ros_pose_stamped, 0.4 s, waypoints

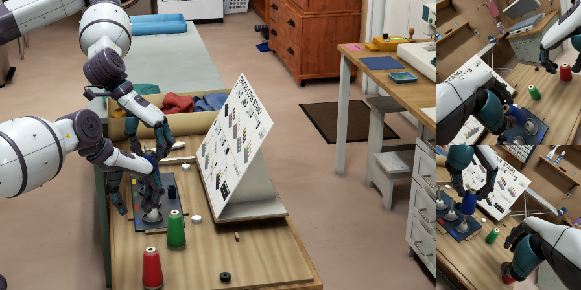R 566 -329 185, 0 0 -100, 98 22 0, 35, tips 21 30 153, 34 85 155, 9 86 155. L 614 -121 220, 0 0 -100, -90 43 0, 28, tips 21 -34 152, 34 -82 154, 9 -82 154. Base. Camera 563 -1747 971, 13 90 -41, 99 -15 -2
right_pose: {position: {x: 0.5665, y: -0.3287, z: 0.1853}, orientation: {x: -0.626, y: -0.779, z: -0.001, w: 0.001}}
right_gripper: {position: 0.0347}
right_thumb: {thumb_x: 0.0214, thumb_y: 0.0303, thumb_z: 0.1528}
right_index: {index_x: 0.0338, index_y: 0.0852, index_z: 0.1547}
right_middle: {middle_x: 0.0094, middle_y: 0.0857, middle_z: 0.1547}
left_pose: {position: {x: 0.6142, y: -0.1213, z: 0.2203}, orientation: {x: -0.535, y: 0.845, z: -0.002, w: 0.000}}
left_gripper: {position: 0.0277}
left_thumb: {thumb_x: 0.0210, thumb_y: -0.0340, thumb_z: 0.1525}
left_index: {index_x: 0.0335, index_y: -0.0817, index_z: 0.1541}
left_middle: {middle_x: 0.0088, middle_y: -0.0825, middle_z: 0.1540}
base: {forward: 0.0000, left: 0.0000, turn_left: 0.000}

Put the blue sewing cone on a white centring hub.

right_pose: {position: {x: 0.5662, y: -0.3288, z: 0.1851}, orientation: {x: -0.627, y: -0.779, z: -0.001, w: 0.001}}
right_gripper: {position: 0.0346}
right_thumb: {thumb_x: 0.0215, thumb_y: 0.0304, thumb_z: 0.1529}
right_index: {index_x: 0.0338, index_y: 0.0851, index_z: 0.1547}
left_pose: {position: {x: 0.6139, y: -0.1215, z: 0.1640}, orientation: {x: -0.535, y: 0.845, z: -0.002, w: 0.000}}
left_gripper: {position: 0.0133}
left_thumb: {thumb_x: 0.0215, thumb_y: -0.0490, thumb_z: 0.1485}
left_index: {index_x: 0.0324, index_y: -0.0744, index_z: 0.1522}
left_middle: {middle_x: 0.0086, middle_y: -0.0746, middle_z: 0.1512}
base: {forward: 0.0000, left: -0.0001, turn_left: 0.000}
